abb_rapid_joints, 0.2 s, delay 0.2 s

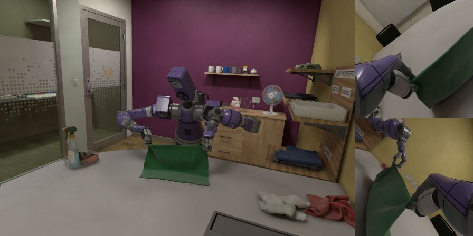R joints 69 77 -35 119 134 -29 -71, 510 -173 170, 48 47 -74, 20 76 61, 0, tips 18 46 122, 20 58 126, 3 52 124, -12 50 121. L joints 116 61 -65 128 63 -83 55, 511 175 172, 6 -1 -100, -98 17 -6, 0, tips 14 -48 121, 21 -58 126, 4 -54 124, -12 -51 121. Torso joints 279. Base. Camera 1693 223 617, -96 -18 -22, -19 98 4
T_ROB_R: MoveAbsJ [68.7,77.4,-34.8,118.5,133.9,-29.0,-71.4], vmax, fine, tool0;
T_ROB_R: g_MoveTo 0.0;
T_ROB_R: Set_thumb [17.8,45.9,121.9];
T_ROB_R: Set_index [19.9,57.6,125.8];
T_ROB_R: Set_middle [3.0,52.1,124.2];
T_ROB_R: Set_ring [-12.2,49.6,121.5];
T_ROB_L: MoveAbsJ [115.7,60.9,-65.1,128.2,62.9,-82.6,54.7], vmax, fine, tool0;
T_ROB_L: g_MoveTo 0.0;
T_ROB_L: Set_thumb [13.8,-48.5,121.0];
T_ROB_L: Set_index [21.2,-57.8,125.8];
T_ROB_L: Set_middle [4.1,-54.3,123.6];
T_ROB_L: Set_ring [-12.4,-51.1,121.2];
Set_torso [279.2];
Set_base [0.0,0.0,0.0];

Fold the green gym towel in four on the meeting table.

T_ROB_R: MoveAbsJ [67.2,78.1,-34.2,119.1,135.0,-28.4,-72.8], vmax, fine, tool0;
T_ROB_R: Set_thumb [20.9,76.6,103.0];
T_ROB_R: Set_index [19.7,33.1,114.4];
T_ROB_R: Set_middle [4.7,44.4,119.4];
T_ROB_R: Set_ring [-12.2,49.5,121.5];
T_ROB_L: MoveAbsJ [115.3,61.1,-65.3,128.8,62.8,-82.7,55.1], vmax, fine, tool0;
T_ROB_L: g_MoveTo 0.1;
T_ROB_L: Set_thumb [20.4,-76.9,103.4];
T_ROB_L: Set_index [19.6,-34.2,114.6];
T_ROB_L: Set_middle [4.9,-44.9,119.3];
T_ROB_L: Set_ring [-12.4,-51.5,121.2];
